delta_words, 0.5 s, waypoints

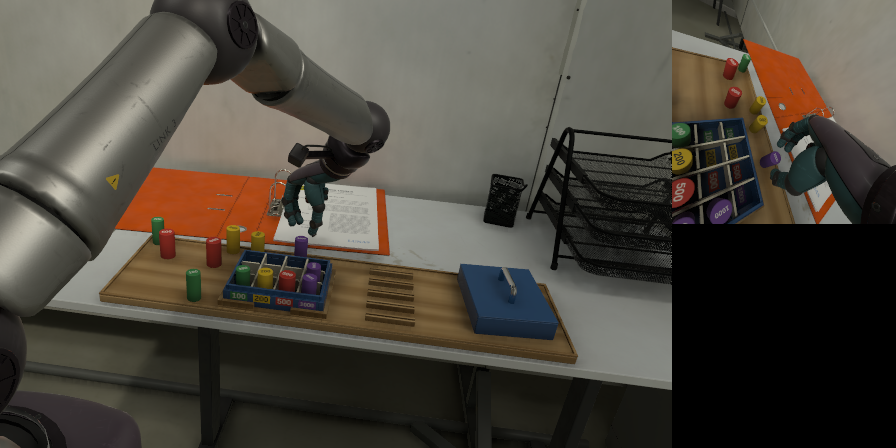R -21 436 883, 0 100 0, -63 0 78, 33, tips 15 23 124, 24 71 125, 7 71 125, -10 40 66, -22 39 60. Base. Camera 538, 4 44 90, 100 -8 0

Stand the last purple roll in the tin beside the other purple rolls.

R left 4 down 5 away 14 tipaway 0 open 1t500500500i500500500m500500500r500500500l500500500 B500500500
